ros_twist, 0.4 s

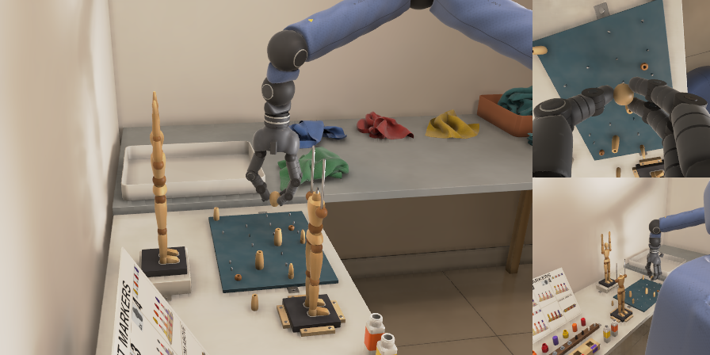R 791 -267 106, 2 0 -100, -99 -11 -1, 18, tips 0 -21 177, 15 19 178, -15 20 178. Camera 471 1027 709, 23 -89 -39, -97 -26 2

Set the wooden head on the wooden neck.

twist: {linear: {x: -0.067, y: 0.134, z: 0.190}, angular: {x: 0.00, y: 0.00, z: 0.00}}
gripper: {position: 0.002}
thumb: {thumb_x: 0.000, thumb_y: 0.003, thumb_z: -0.001}
index: {index_x: 0.000, index_y: -0.003, index_z: -0.001}
middle: {middle_x: 0.000, middle_y: -0.002, middle_z: -0.001}
